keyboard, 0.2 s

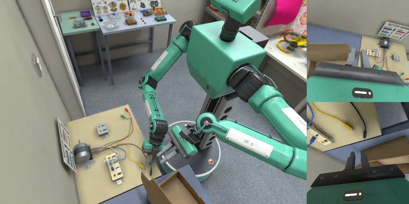R 32 936 398, -19 82 -54, 97 24 2, 17. L 68 652 303, -69 64 -33, -44 -1 90, 17. Base. Camera 1034, 4 75 66, 100 -5 0

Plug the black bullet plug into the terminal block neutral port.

R> d5 f2 s1 k3 e5 l5
